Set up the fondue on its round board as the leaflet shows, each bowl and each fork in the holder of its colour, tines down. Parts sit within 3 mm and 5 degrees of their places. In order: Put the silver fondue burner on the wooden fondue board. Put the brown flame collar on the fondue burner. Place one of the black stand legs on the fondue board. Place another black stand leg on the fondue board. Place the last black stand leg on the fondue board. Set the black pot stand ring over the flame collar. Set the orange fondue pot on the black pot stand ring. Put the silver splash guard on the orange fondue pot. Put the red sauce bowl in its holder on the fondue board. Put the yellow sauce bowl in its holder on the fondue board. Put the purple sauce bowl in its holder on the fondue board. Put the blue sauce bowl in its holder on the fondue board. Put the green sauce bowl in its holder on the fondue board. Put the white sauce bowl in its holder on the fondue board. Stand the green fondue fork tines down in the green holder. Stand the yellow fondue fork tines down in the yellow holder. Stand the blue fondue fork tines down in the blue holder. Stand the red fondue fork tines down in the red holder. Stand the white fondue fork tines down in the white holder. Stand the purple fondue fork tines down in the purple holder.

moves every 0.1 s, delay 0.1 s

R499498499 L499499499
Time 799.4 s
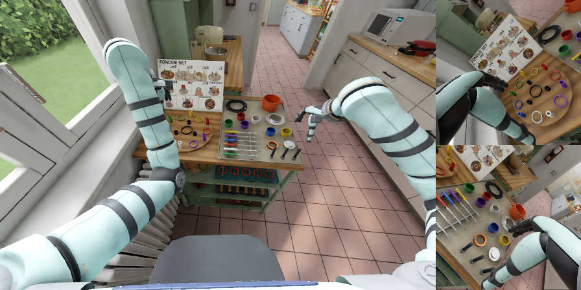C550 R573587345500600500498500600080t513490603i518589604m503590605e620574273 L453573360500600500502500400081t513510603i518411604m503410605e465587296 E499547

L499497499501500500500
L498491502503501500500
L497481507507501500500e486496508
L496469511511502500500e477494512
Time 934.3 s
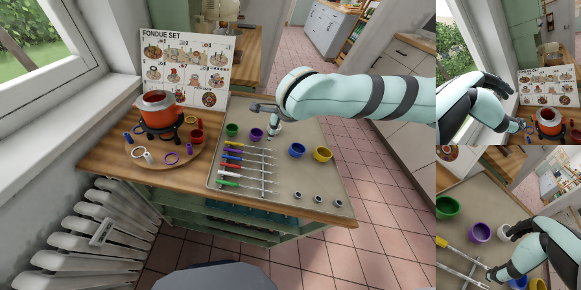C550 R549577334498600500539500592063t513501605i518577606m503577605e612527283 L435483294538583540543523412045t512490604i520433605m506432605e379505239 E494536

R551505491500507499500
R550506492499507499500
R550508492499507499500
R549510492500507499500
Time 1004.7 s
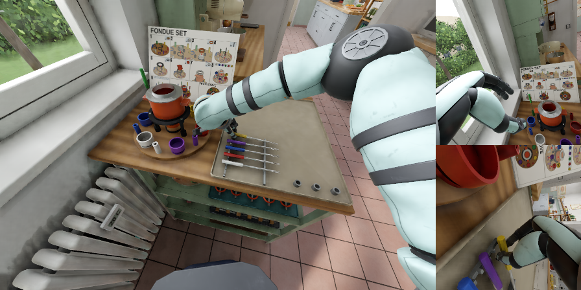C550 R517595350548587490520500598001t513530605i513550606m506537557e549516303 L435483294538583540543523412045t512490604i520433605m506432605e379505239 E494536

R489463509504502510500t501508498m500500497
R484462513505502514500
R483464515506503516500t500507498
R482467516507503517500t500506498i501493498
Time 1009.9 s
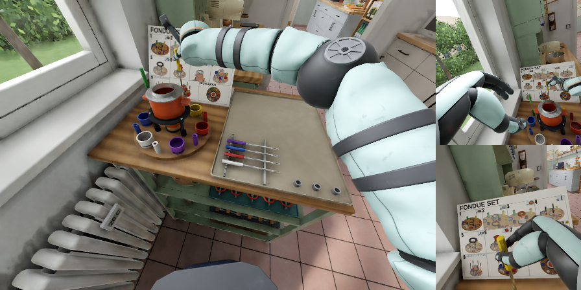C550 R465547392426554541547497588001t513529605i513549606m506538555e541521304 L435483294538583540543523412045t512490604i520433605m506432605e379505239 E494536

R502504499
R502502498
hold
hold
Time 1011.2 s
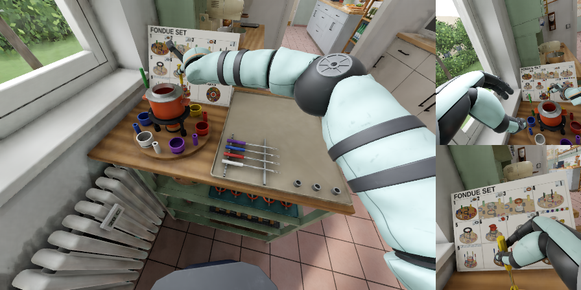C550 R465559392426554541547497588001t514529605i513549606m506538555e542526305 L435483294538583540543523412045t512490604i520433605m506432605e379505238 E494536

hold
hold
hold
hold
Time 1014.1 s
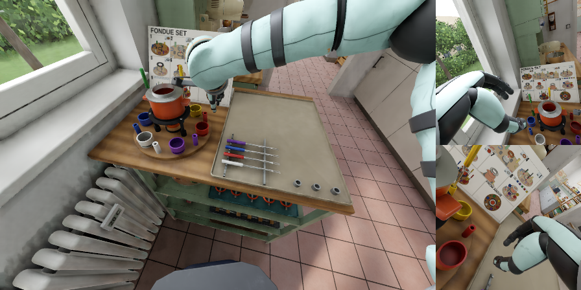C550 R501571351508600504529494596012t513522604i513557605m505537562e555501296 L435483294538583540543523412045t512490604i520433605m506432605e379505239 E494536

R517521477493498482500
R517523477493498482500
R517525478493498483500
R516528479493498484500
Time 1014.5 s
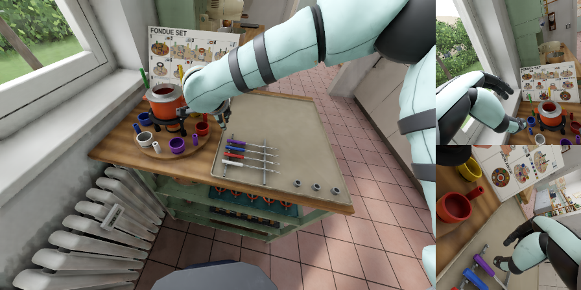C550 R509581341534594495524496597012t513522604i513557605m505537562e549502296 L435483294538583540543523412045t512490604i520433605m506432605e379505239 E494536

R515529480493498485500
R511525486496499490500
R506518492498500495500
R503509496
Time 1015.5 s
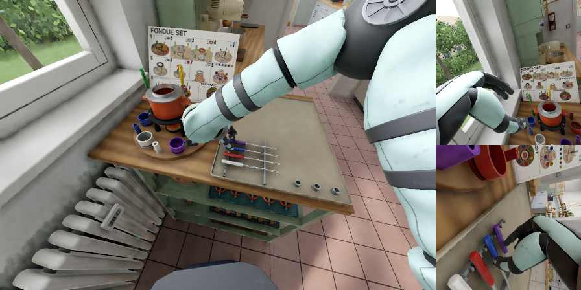C550 R514593334549586489522500598012t513522604i513557605m505537562e543507298 L435483294538583540543523412045t512490604i520433605m506432605e379505239 E494536

R501509499
R501511499500499501500
R500509499
R501506499t500503500i500497500
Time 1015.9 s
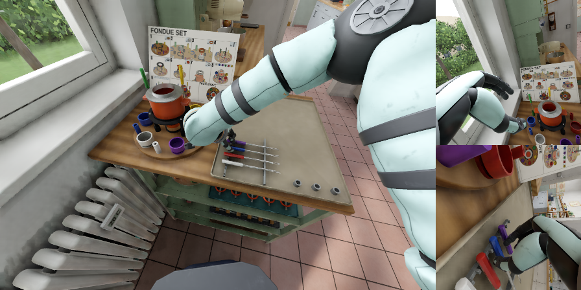C550 R514598335549587490521500598012t513522604i513557605m505537562e542510299 L435483294538583540543523412045t512490604i520433605m506432605e379505239 E494536

hold
R501500499t500503501i500497501
Rt500503501i500497501
Rt500503500i500496500
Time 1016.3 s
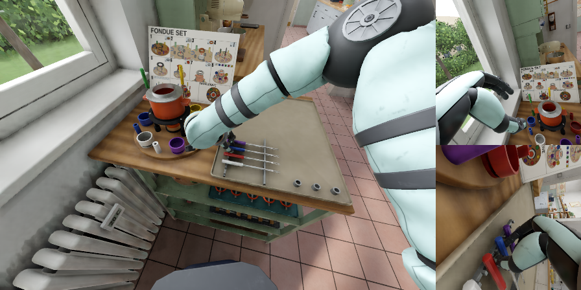C550 R514599335549587490521500598008t513524604i513554605m505537562e542510300 L435483294538583540543523412045t512490604i520433605m506432605e379505239 E494536

Rt499505500i500494500
Rt500506500i501493500
hold
Rt501503499i501496498
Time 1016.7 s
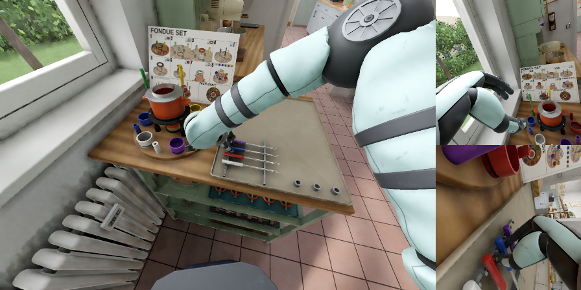C550 R514599335549587490521500598003t512527605i513550606m505537562e542510300 L435483294538583540543523412045t512490604i520433605m506432605e379505239 E494536

Rt501506497i501492496m500500498
R501495499t501507497m500500497
R501487499t501509498i501491498
R499475499500500501500t501508498i501493498m500500497
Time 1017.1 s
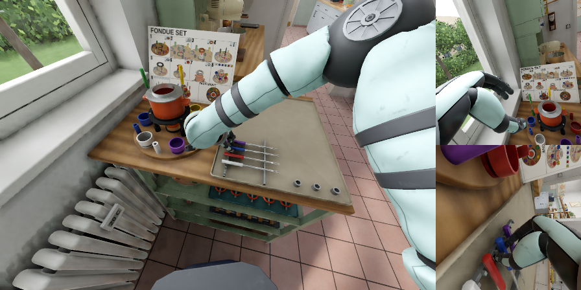C550 R514598334549587490521500598002t513527604i513548605m505537560e542509299 L435483294538583540543523412045t512490604i520433605m506432605e379505239 E494536

R496461500500500503500t501506499i501495499
R491454501499499506500m500500497
R483452503499497509500
R477452505500496512500m500500499
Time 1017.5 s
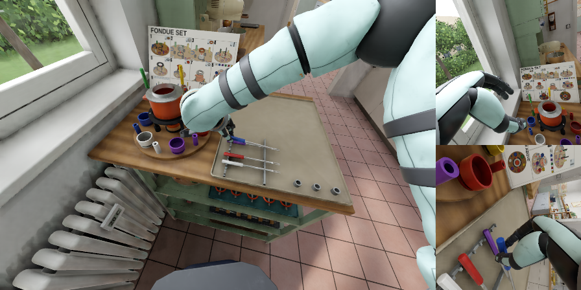C550 R510581335543590490520502598002t513528605i514549606m505537557e548499294 L435483294538583540543523412045t512490604i520433605m506432605e379505239 E494536

R474453505500496515500
R472455505499496516500
R471456505499496517500t501507498i501493498
R470458505500496518500t501508498
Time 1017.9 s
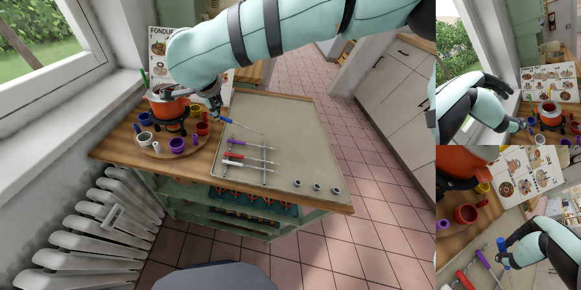C550 R497561338522597491512507599002t513528605i514549606m505537557e552495291 L435483294538583540543523412045t512490604i520433605m506432605e379505239 E494536

R468459506500495518500i501492498m500500499
R468462506500495518500t501509497
R468464506500495519500i501491497m500500498
R468465506500495519500t501508498
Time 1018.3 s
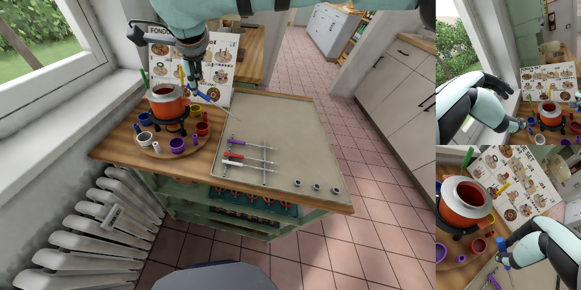C550 R481543341495599491503509600002t513528605i514549606m505537556e552495291 L435483294538583540543523412045t512490604i520433605m506432605e379505239 E494536

R468467506500495519500
R468470506500495519500
R468471506500495519500
R468473506500495519500
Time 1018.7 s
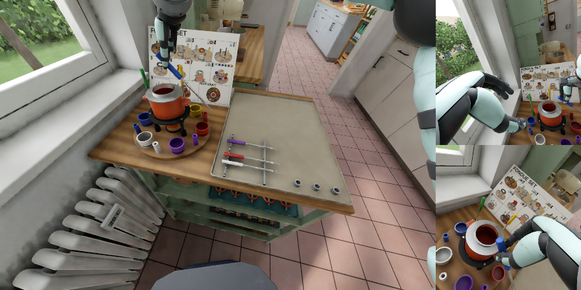C550 R465529344469594488492510599002t513527605i514548606m505537555e547498293 L435483294538583540543523412045t512490604i520433605m506432605e379505239 E494536

R467475506500495519500
R467478506500496519500
R468480506500496519500
R467483506500495519500
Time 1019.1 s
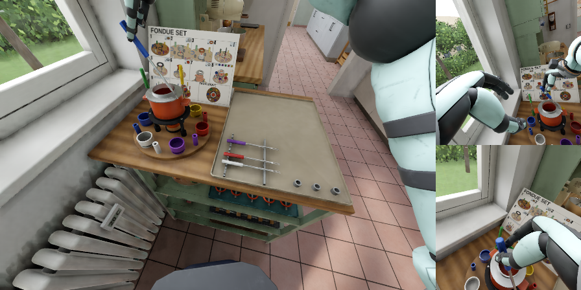C550 R450518347445582484483507598002t513527605i514548606m505537555e539503295 L435483294538584540543523412045t512490604i520433605m506432605e379505239 E494536

R467488506500495519500
R467496507499496519500
R466505506500496519500
R472520505500496516500e486527506
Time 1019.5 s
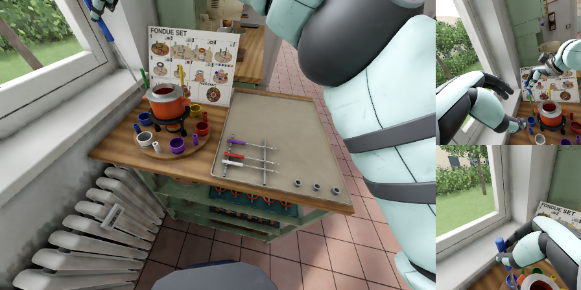C550 R434513350426564478474503596002t513527605i514548606m505537555e529512296 L435483294538584540543523412045t512490604i520433605m506432605e379505239 E494536

R482539503500498511500e499527512
R492549500500499506500e509526514
R499549499
R501541498t501508498i501494498
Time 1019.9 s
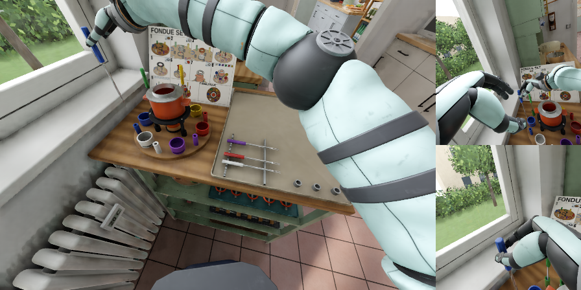C550 R427530351419553476471499596002t513527605i514548606m505537555e532522301 L435483294538583540543523412045t512490604i520433605m506432605e379505239 E494536

R501529497t501507498
R501516497i501495498m500500501
R502506498
Rm500500502
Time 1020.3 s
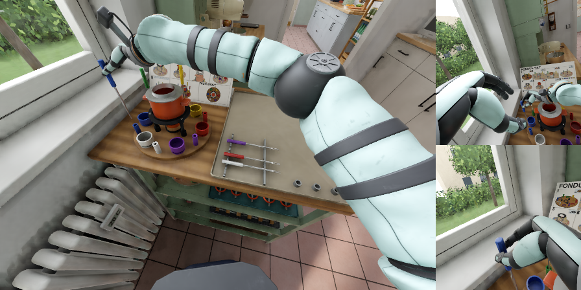C550 R426542351419553476470499596002t513528605i514548606m505537555e534526303 L435483294538583540543523412045t512490604i520433605m506432605e379505239 E494536

hold
hold
R501498498
hold
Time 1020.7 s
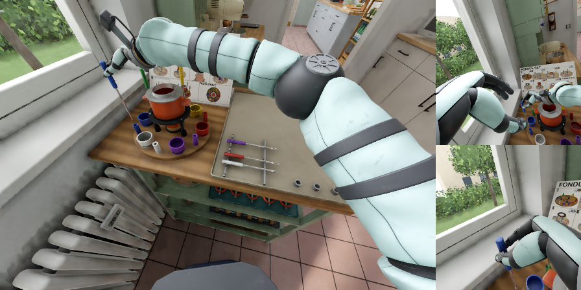C550 R426542351419553476470499596002t513528605i514549606m505537557e533526303 L435483294538583540543523412045t512490604i520433605m506432605e379505239 E494536

R501497498
hold
hold
hold
R502503498499500499500
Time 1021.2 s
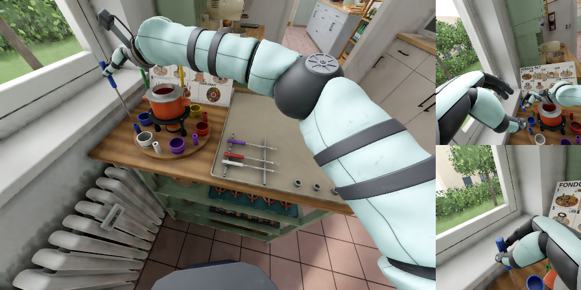C550 R426542351419553476470499596002t513528605i514549606m505537557e533526303 L435483294538583540543523412045t512490604i520433605m506432605e379505239 E494536

R502508497498500498500
R502508497498500498500
R502506498
R502503498
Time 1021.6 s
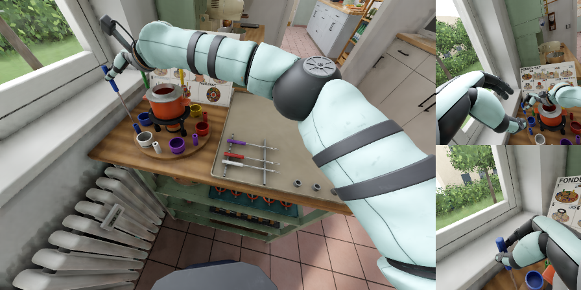C550 R426546351420554474470502596002t513528605i514549606m505537557e533527303 L435483294538583540543523412045t512490604i520433605m506432605e379505239 E494536

hold
hold
hold
hold
R501502498
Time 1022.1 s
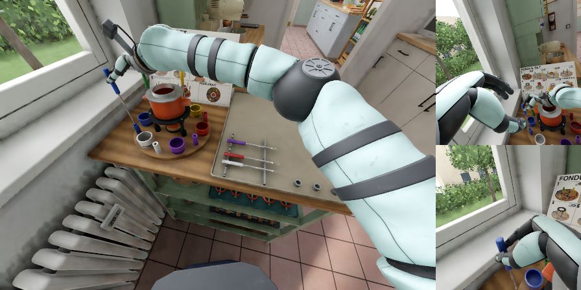C550 R426546351420555474470502596002t513528605i514549606m505537557e533527303 L435483294538583540543523412045t512490604i520433605m506432605e379505239 E494536

R501505498
R501503499
hold
hold
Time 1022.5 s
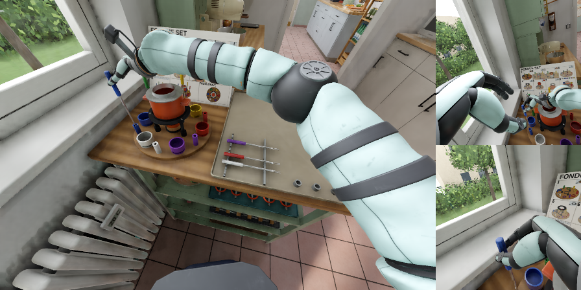C550 R426548351420555474470502596002t513528605i514549606m505537557e533528303 L435483294538583540543523412045t512490604i520433605m506432605e379505239 E494536

hold
R503507498
R504515498
R504518498
R504517498e503506501
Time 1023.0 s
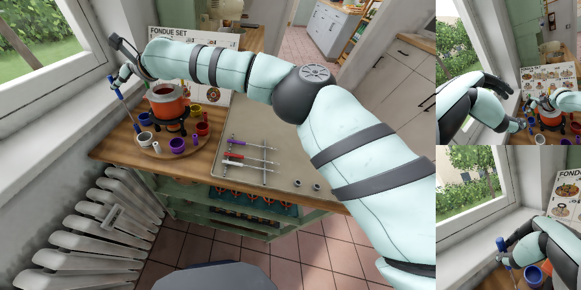C550 R427553351420554474470502596002t513528605i514549606m505537557e534530304 L435483294538583540543523412045t512490604i520433605m506432605e379505239 E494536

R503513498
R503508498
R502504498
hold
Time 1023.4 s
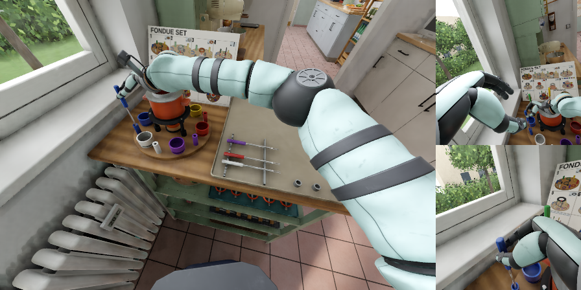C550 R428559351420554474470502596002t513528605i514549606m505537557e535531305 L435483294538583540543523412045t512490604i520433605m506432605e379505239 E494536

hold
hold
Rt501503499i500497499
Rt499500500i500500501
Rt500499500i500501500
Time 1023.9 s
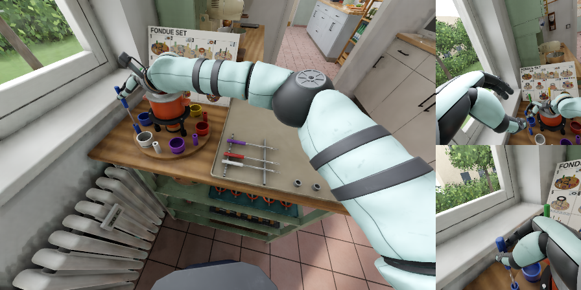C550 R427559351420554474470502596003t514528605i514550606m505537557e535531305 L435483294538583540543523412045t512490604i520433605m506432605e379505239 E494536

Rt500498500i500501500
Rt500497500i500502499
R503496499t500497500i500503500
R510487501t500494500i500508500m500500502
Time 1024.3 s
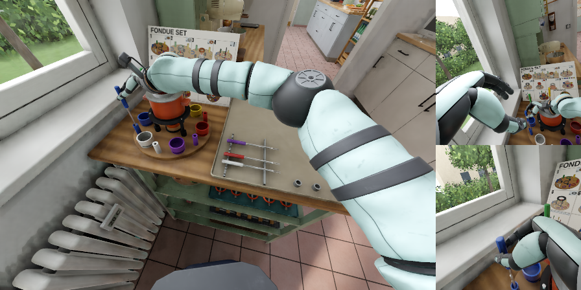C550 R428559351420555474470502596006t513525605i514551606m505537557e535531305 L435483294538583540543523412045t512490604i520433605m506432605e379505239 E494536

R518477502t500496500i499506500
R523469499501501496500
R525466494501503492500t499500500i499500500m500500502
R529474489500504488500i499500500
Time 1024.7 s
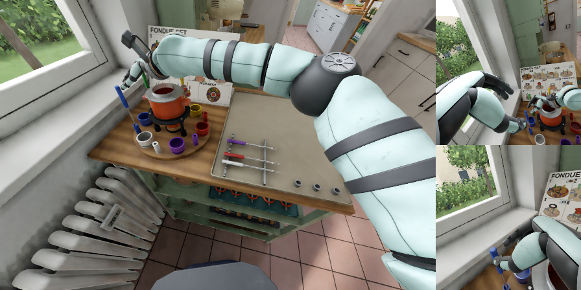C550 R436547351423559477473503596013t513521605i513557606m505537559e543521304 L435483294538583540543523412045t512490604i520433605m506432605e379505238 E494536

R533487487500504484500m500500502e518467490
R535497487501505482500m500500502
R535503487501506482500
R535506487500505482500
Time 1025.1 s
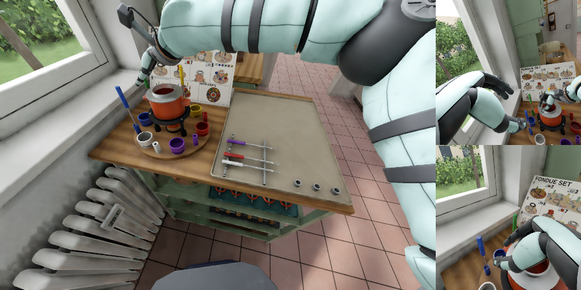C550 R452546347438577483482507598012t512522605i512557606m505537561e551507299 L435483294538583540543523412045t512490604i520433605m506432605e379505239 E494536

R535509487500505482500m500500501
R534511487501505482500
R534512487500505481500
R534514487500506481500e502485489
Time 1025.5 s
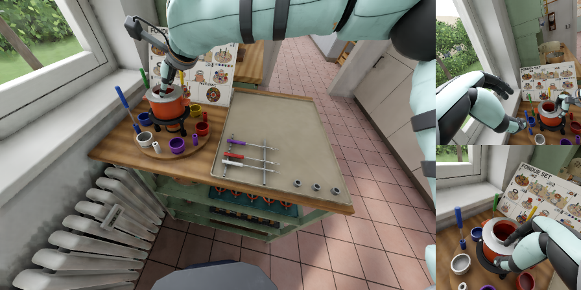C550 R467551342459590488492510599012t512522605i512557606m505537562e556499295 L435483294538583540543523412045t512490604i520433605m506432605e379505239 E494536

R534516486501506482500e499485489
R534518487500505482500e497487490
R534520487500505482500e496490492
R534522487501506481500e494493494
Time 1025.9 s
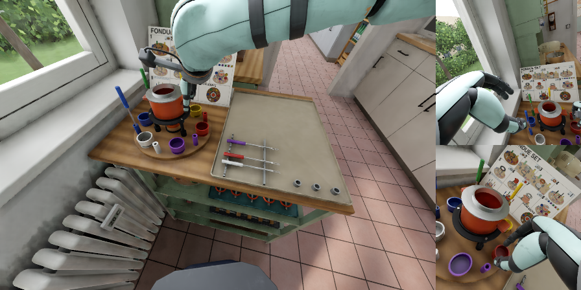C550 R483560336483598492503509600012t512522605i512557606m505537562e556492290 L435483294538583540543523412045t512490604i520433605m506432605e379505239 E494536

R534523488501506481500e491495495
R534525488500506482500e489496496
R534528488500506482500
R533531487500505482500
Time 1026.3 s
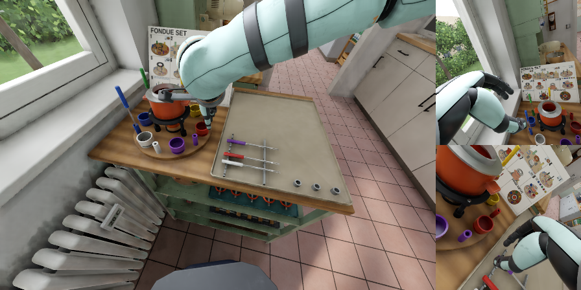C550 R498572331509599493514505599012t512522605i512557606m505537562e553490287 L435483294538583540543523412045t512490604i520433605m506432605e379505239 E494536

R532535488500505483500
R527537490501505485500
R522537492501504488500
R514530494500502493500
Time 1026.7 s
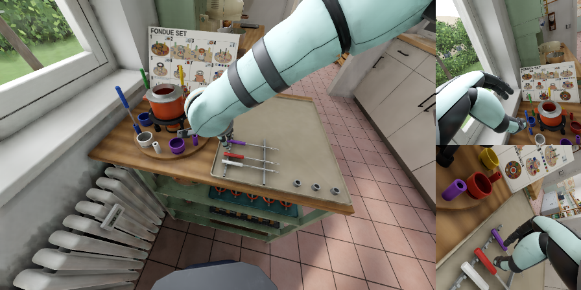C550 R511588327530595493522500598012t512522605i512557606m505537562e544494289 L435483294538583540543523412045t512490604i520433605m506432605e379505239 E494536

R506520497500501497500
R503509498500500499500
hold
hold
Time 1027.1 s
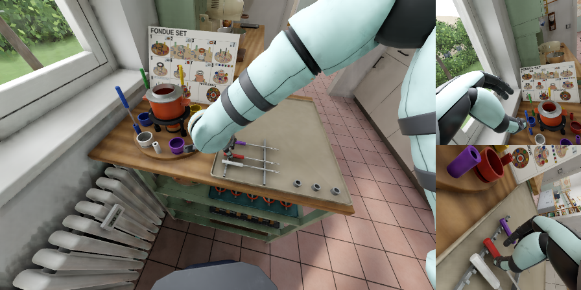C550 R512594327533594493522500598012t512522605i512557606m505537562e541497291 L435483294538583540543523412045t512490604i520433605m506432605e379505239 E494536

hold
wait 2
R501499500
R501499501
hold
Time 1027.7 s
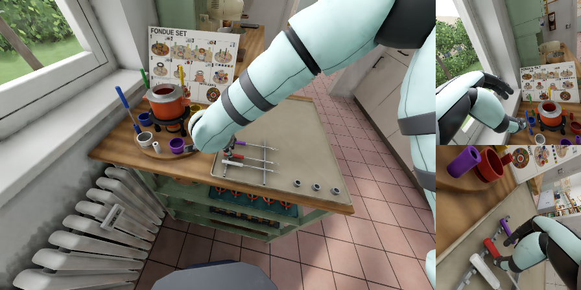C550 R512594327533594493522500598012t512522605i512557606m505537562e541497291 L435483294538583540543523412045t512490604i520433605m506432605e379505239 E494536

hold
hold
R501505498500499500500
R502511498500498500500
R502511499
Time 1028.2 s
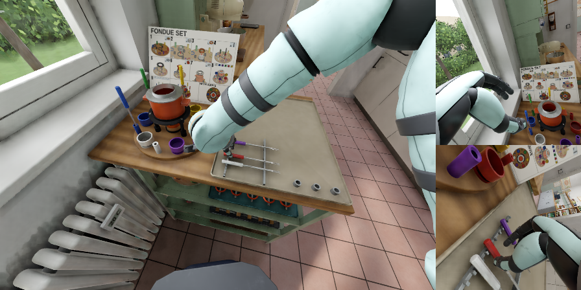C550 R512596327533594493521500598012t512522605i512557606m505537562e541498292 L435483294538583540543523412045t512490604i520433605m506432605e379505239 E494536

R502508499t500504500i500495500
R501503499t501506500i501493500
Rt501506500i501493500
R501499499500500500500t500506500i501492500
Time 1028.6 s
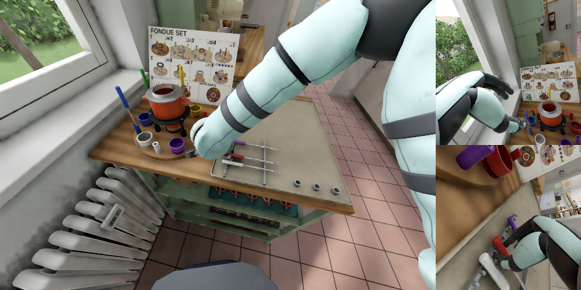C550 R513599327533594493520500598006t513525605i513553606m505537562e540500293 L435483294538583540543523412045t512490604i520433605m506432605e379505239 E494536

Rt500506500i501493500
Rt500502499i500496499
Rt500506498i501493497m500500499
Rt501508497i502492496m500500497
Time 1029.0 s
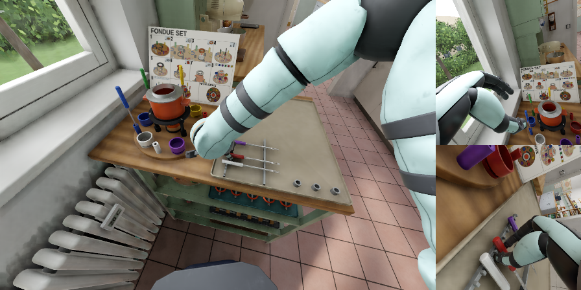C550 R513599327534594493520500598003t513527605i513549607m505537562e540500293 L435483294538583540543523412045t512490604i520433605m506432605e379505239 E494536

Ri501494497
Ri501495497m500500497
R501497499m500500497
R501490499
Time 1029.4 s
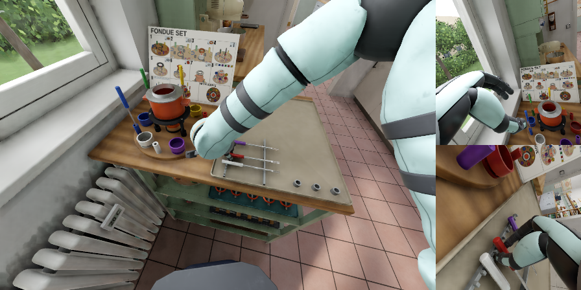C550 R513599327533594493520500598002t513528605i513548606m505537559e540500293 L435483294538583540543523412045t512490604i520433605m506432605e379505239 E494536

R500481500500500501500
R498469505500498506500t501505499i501495499m500500498
R496461510500497512500t500504499i500496499m500500499
R495459514499496516500
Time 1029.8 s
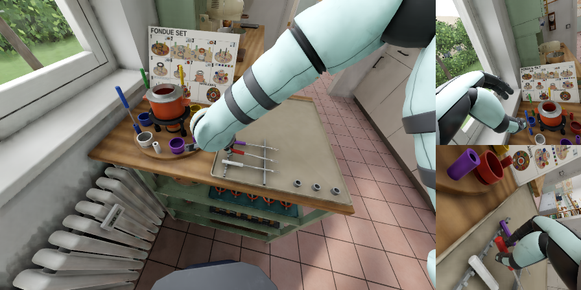C550 R512589329527596494519501598002t513528605i514549606m505537556e550493290 L435483294538583540543523412045t512490604i520433605m506432605e379505239 E494536

R494461517499495517500m500500501
R494465518500495518500t501505499i501495499
R493467518500495518500t500503499i500497499
R493469517499495518500t500503499i500497499
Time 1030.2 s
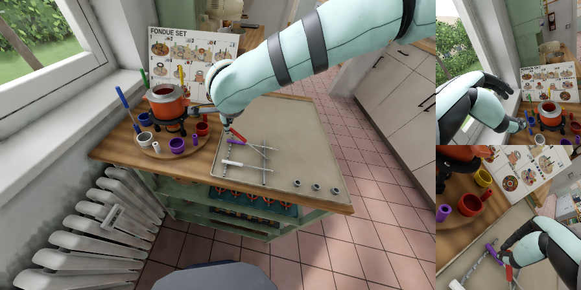C550 R507573337501600493510506599000t513532604i514544605m505537557e567493289 L435483294538583540543523412045t512490604i520433605m506432605e379505239 E494536

R493471517499495519500t499502501i500498500m500499506
R495477514500496515500
R499488506
R500497500500500502500t500502500i500499500
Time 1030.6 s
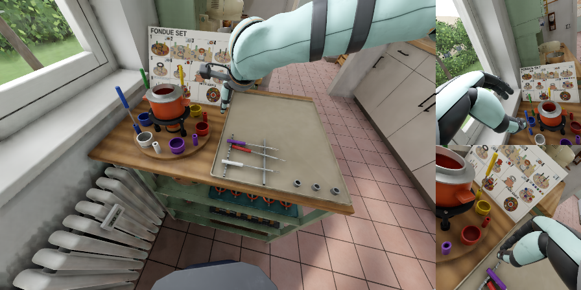C550 R503562343479597492502509600000t513533605i514544605m505536562e576496289 L435483294538583540543523412045t512490604i520433605m506432605e379505239 E494536

Rt501505498i501495498m500501499
Rt501508497i501493497m500500497
Rt501506498i501494498
R502496498500500499500t500503499i500497499
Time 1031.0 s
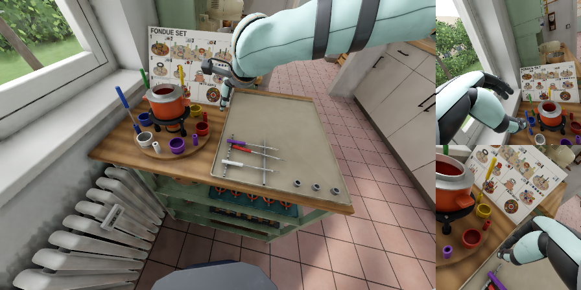C550 R503562343478597492502509600000t513534604i514543605m505537561e576496289 L435483294538583540543523412045t512490604i520433605m506432605e379505239 E494536

R506489497500502497500t500499500i500502500m499500500
R510487494501504493500t500492500i499508500m500500502
R515497491501506489500t500489500i499512500
R519509490501508486500
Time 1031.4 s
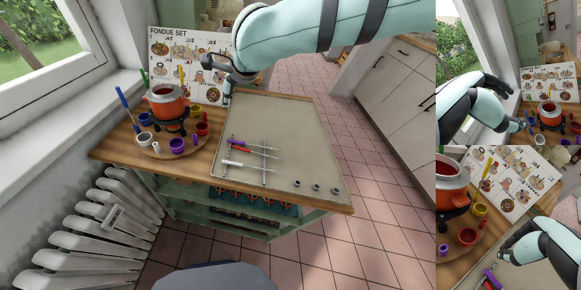C550 R507559342486599493507508599000t513531604i514547605m505536561e574492286 L435483294538584540543523412045t512490604i520433605m506432605e379505239 E494536

R520517490502508485500m500500501
R520522490502508485500
R521526490501508485500e483503507
R521530489501509484500e481508511
